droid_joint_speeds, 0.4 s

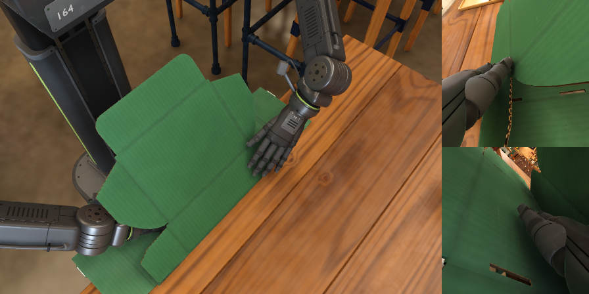R joints 33 55 -74 98 112 -21 -71, 417 -139 745, 12 28 -95, 34 89 30, 25, tips 46 87 62, 23 120 82, 4 129 85, -15 121 82, -34 103 72. L joints 61 39 -85 79 110 -60 -36, 456 110 806, -45 -4 -89, -30 95 11, 25, tips 46 -87 63, 22 -121 80, 4 -129 86, -15 -121 81, -34 -105 70. Torso joints 730. Base. Camera 702 -281 1532, -36 37 -86, 74 67 -2

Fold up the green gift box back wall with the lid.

[0.00, 0.00, 0.00, 0.00, 0.00, 0.00, 0.00, 0.88, 0.000, 0.000, 0.000, -0.002, 0.001, -0.003, 0.002, -0.004, 0.001, 0.000, 0.004, -0.001, 0.000, 0.000, 0.000, -0.06, 0.17, -0.05, 0.34, -0.33, 0.40, 0.06, 0.74, 0.000, 0.000, 0.000, 0.001, 0.002, 0.002, 0.000, 0.000, 0.000, 0.000, 0.000, 0.000, 0.000, 0.000, 0.000, 0.000, 0.000, 0.000, 0.000]
